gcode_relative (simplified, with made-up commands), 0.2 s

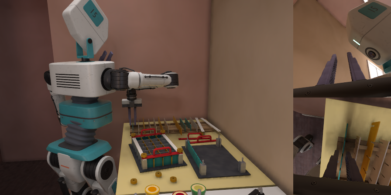R 360 -97 865, 1 0 -100, 54 -84 0, 20. L 233 -26 1330, -14 -65 74, -92 36 14, 30. Base. Camera -838 -883 1347, 85 48 -21, 48 -87 -3

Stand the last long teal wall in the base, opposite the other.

T1 G91 G1 X0.1 Y-0.9 Z-0.3 A0.0 B0.0 C0.0 S0.1
